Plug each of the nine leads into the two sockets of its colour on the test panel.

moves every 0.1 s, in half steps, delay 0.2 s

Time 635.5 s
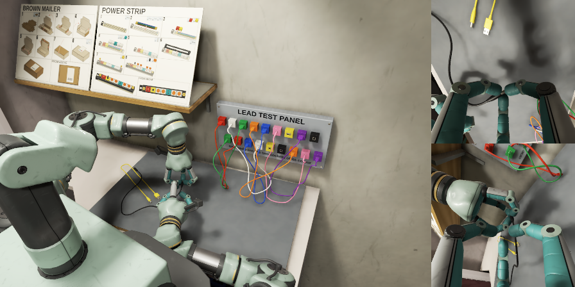C534 R460665425499510600490599490022t500481633i517509632m484510633e525670342 L463672442500600503502497600007t500512632i510495631m490495631e392609438

R509518539499496522500
R506514534
R503510530501498506500
R500506525
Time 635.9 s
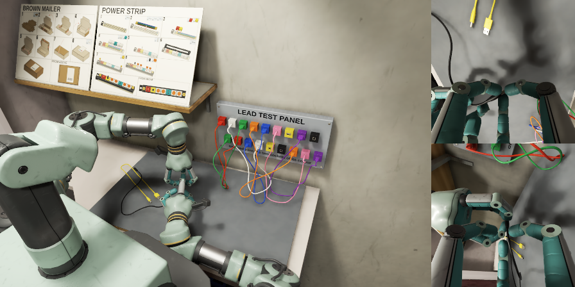C534 R462668431494510599474596489022t500481633i517509632m484510633e527669341 L463672442500600503502497600007t500512632i510495631m490495631e392609438

R499504520
R500502516
R501500513
hold
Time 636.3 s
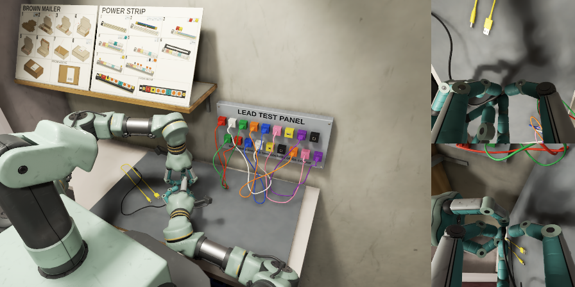C534 R462670437493509599470595489022t500481633i517509632m484510633e527668343 L463672442500600503502497600007t500512632i510495631m490495631e392609438

hold
Rm499499500
Rt500504500i497498500m503497500 Lt500497498i494501497m505501497
Rt500505500i496498500
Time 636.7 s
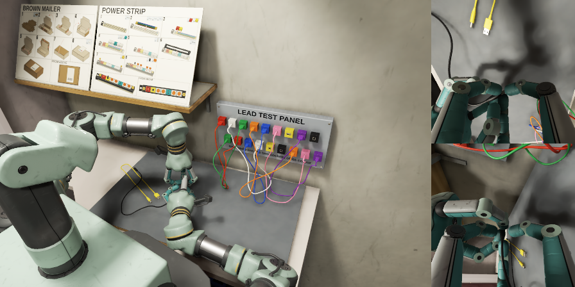C534 R462671439493509599470595489022t500481633i517509632m484510632e526668344 L463672442500600503502497600007t500512632i511495631m490494631e392609438

Rt500505500i496498500m504497500
Rt500504500i496498500m504497500
Rt500504500i496498500
Rt500505500i496498500m503497500
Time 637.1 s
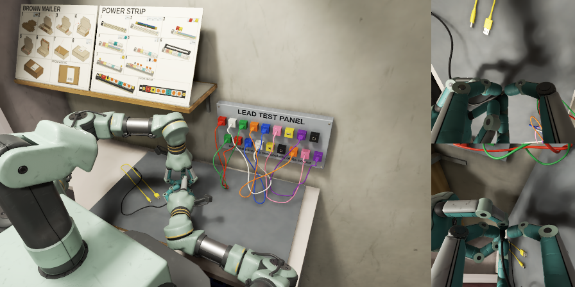C534 R462671439493509599470595489014t500486633i513508632m488508632e526668344 L463672442500600503502497600007t500511632i510495631m490494631e392609438

Rt500500499i499499499m500499500
Rt500505495i492495493m507494494
Rt500511491i485491487m514490487
Rt500515489i481489483m518489483 Li494501497m505502497
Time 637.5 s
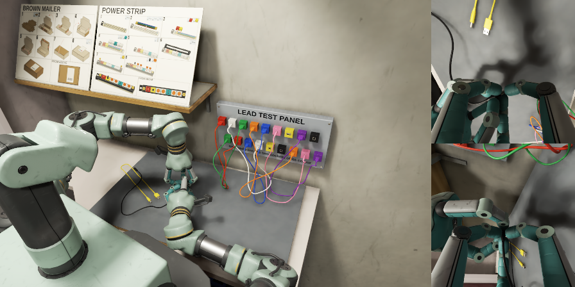C534 R462671439493509599470595489008t500489633i511507633m490507633e526668344 L463672442500600503502497600007t500511632i510495631m490494632e392609438

Rm517490485 Lt500498499
hold
hold
Rt500511492i486491488m513492490 L500498500t500499499i497501498m503501498
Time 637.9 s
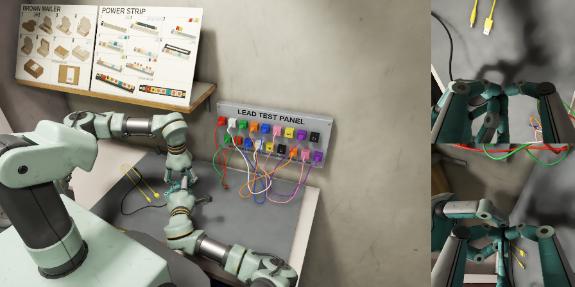C534 R462671439493509599470595489006t500489632i510506632m491506631e526668344 L462672442500600503502497600007t500511631i510494632m490494632e392609438

Rt500510493i487491489m512493491 L501496502t500500499i499500500m501500500
L501490504507500497500t500502500i501499500m499499500
Rt500510492 L499482506512500494500t500503500i502499500m497499500
Rt500512491i485491487m513492489 L483474510516500493500t500504500i503499499m496498499
L462468514516500493500t500505500i504498499m496498500
